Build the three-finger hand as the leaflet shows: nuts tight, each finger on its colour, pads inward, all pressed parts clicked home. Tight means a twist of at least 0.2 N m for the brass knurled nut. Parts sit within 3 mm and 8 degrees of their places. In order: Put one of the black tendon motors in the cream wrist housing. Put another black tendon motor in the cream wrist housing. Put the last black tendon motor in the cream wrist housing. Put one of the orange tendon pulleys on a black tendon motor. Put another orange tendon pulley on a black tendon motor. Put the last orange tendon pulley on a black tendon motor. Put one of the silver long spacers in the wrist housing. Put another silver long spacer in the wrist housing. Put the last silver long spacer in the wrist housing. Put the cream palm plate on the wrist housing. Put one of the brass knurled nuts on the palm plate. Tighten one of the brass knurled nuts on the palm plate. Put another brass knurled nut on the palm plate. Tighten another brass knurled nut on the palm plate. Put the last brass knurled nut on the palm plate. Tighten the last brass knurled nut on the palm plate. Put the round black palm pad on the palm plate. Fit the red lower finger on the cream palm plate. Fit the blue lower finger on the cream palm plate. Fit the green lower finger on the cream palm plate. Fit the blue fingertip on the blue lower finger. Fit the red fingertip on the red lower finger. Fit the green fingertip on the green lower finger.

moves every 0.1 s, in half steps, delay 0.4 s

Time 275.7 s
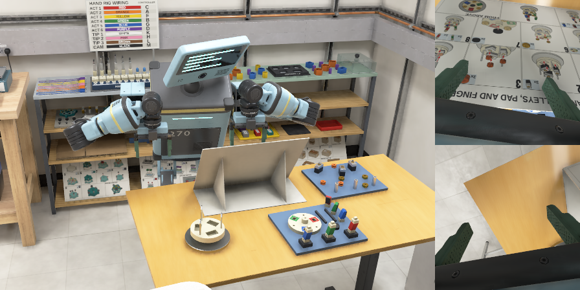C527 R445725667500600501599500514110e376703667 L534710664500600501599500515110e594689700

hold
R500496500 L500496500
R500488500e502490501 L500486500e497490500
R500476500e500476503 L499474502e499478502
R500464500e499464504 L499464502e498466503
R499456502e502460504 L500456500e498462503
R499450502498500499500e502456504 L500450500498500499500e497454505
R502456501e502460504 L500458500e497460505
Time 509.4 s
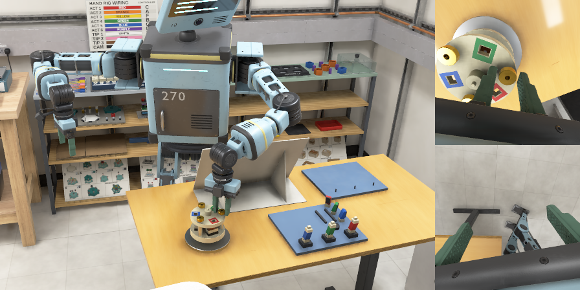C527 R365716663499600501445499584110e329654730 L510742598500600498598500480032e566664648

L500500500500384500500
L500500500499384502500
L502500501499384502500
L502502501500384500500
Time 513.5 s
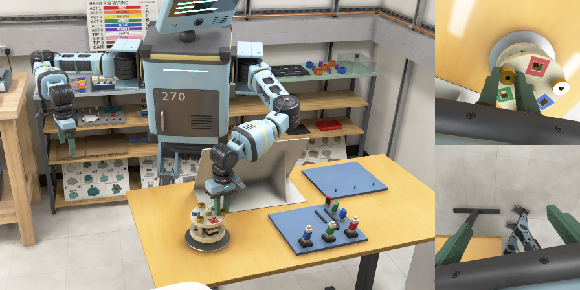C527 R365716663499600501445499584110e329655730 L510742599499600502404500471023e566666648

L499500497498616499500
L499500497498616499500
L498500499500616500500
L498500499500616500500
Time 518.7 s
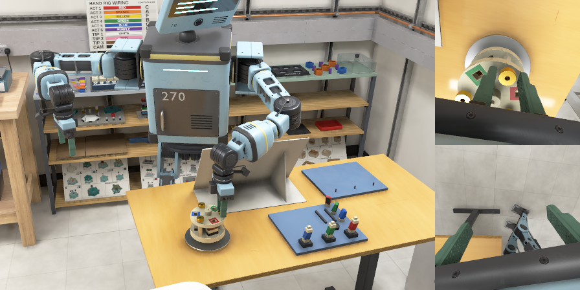C527 R365716663499600501445499584110e329655730 L510742598498600500525500403032e567668648

hold
L500500500500508500500
L500500500500548500500
L500500500500592500490
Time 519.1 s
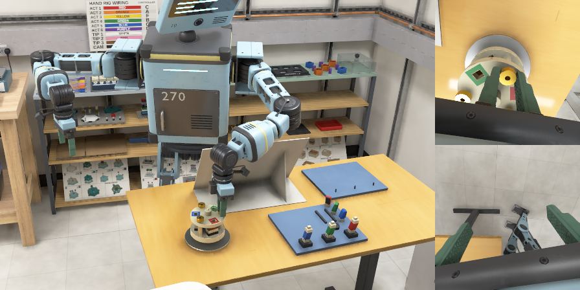C527 R365716663499600501445499584110e329655730 L510742598498600500525500403023e567668648

L500500500500612500500
L500500500501616498500
L500500500499614497500e495490497
L500500500500614500500
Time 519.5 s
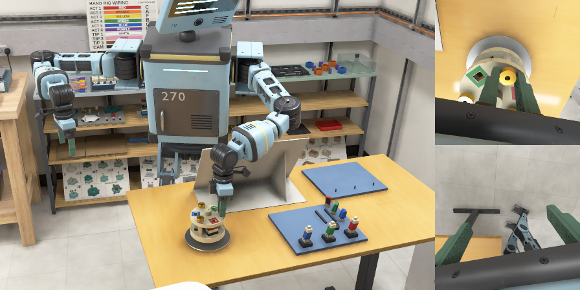C527 R365716663499600501445499584110e329655730 L510742598498600500501500400023e567668648

L500500500500616500500
L501500498500616500500
L501500498500616500500
L501500498499616497500
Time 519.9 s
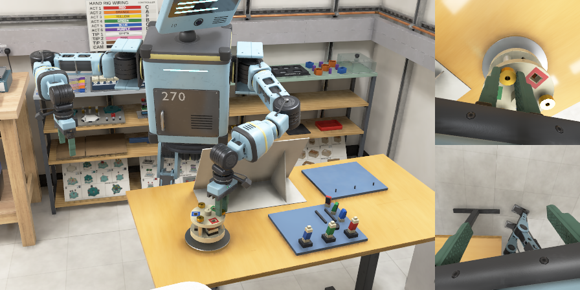C527 R365716663499600501445499584110e329655730 L510742599499600501425500434022e566667648

L501500498499618497500
L501500498498616499500
L499500497500614500500
L499500497498616499500e497490498
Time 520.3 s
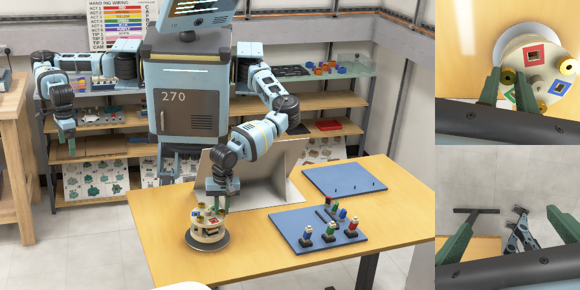C527 R365716663499600501445499584110e329655730 L510742599500600502403500525022e566667648

L498500499498616499500
L498500499498616499500
L498500499498616499500
L498500499498616499500
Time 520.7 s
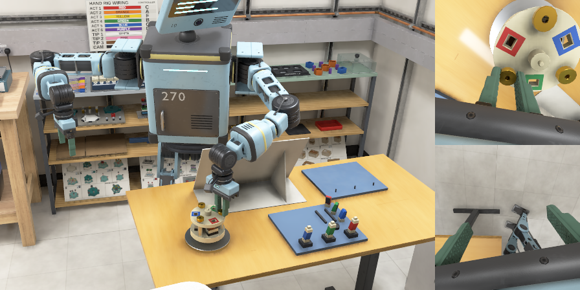C527 R365716663499600501445499584110e329655730 L510742599501600501447500585022e565666647

L498500499498618499500
L498500499500616500500
L498500499500616500500
L498500499498616499500
